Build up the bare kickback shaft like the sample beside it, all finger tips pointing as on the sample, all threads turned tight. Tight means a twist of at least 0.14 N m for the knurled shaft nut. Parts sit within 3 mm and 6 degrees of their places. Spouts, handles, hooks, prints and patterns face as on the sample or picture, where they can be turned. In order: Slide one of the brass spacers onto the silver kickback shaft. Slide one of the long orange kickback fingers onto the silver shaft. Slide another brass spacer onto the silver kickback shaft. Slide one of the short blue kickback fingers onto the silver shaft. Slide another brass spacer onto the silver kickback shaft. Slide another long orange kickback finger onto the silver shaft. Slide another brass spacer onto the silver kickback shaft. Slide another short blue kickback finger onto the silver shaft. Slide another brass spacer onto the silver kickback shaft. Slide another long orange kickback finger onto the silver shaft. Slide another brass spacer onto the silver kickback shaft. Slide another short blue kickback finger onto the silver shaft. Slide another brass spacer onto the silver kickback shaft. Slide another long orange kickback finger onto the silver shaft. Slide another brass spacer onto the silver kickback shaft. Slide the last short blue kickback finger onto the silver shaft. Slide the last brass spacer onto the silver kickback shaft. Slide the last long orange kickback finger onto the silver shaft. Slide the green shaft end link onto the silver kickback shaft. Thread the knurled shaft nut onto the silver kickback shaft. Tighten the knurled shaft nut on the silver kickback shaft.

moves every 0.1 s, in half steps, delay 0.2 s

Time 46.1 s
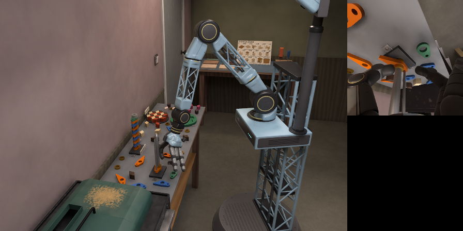C525 R484735599468592476558499418047t500464658i530624658m500534660r470624657e540563640

R511508470506528492500
R509510463506532490500i500501499
R506512459505534488500
R505514455505534486500
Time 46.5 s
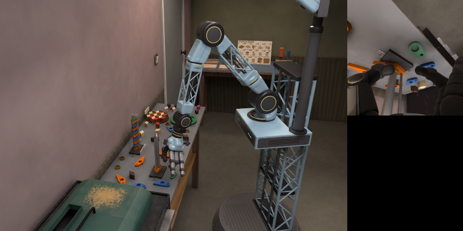C525 R486737594469594485540499409047t500464658i530624658m500534660r470624657e542562622

R497518443504542482500
R488524429502552477500e504536398
R477528421501556471500e487548419
R470528431498554469500
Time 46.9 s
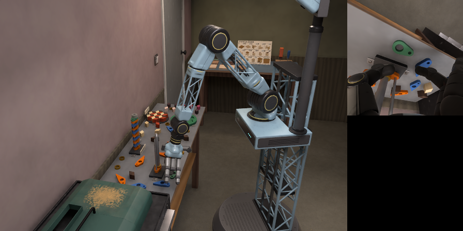C525 R486740584477597495513498401047t500464658i530624658m500534660r470624657e545565603

R467528453495542474500
R472530470493528481500
R481530484495516489500
R491526496497506495500
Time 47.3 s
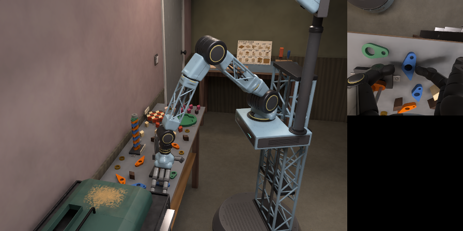C525 R481746572495600499478498403047t500464658i530624658m500534660r470624657e540575591

R498516499
R500506500498500501500
R500500500
hold
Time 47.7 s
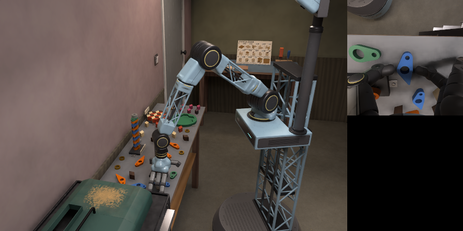C525 R479751570499600497473497404047t500464658i530624658m500534660r470624657e534581591

Rm500499500
Rt500504500m500495500
R500502500
Rm500495500
R500502500t500504500m500495500
Rt500506500m500495500
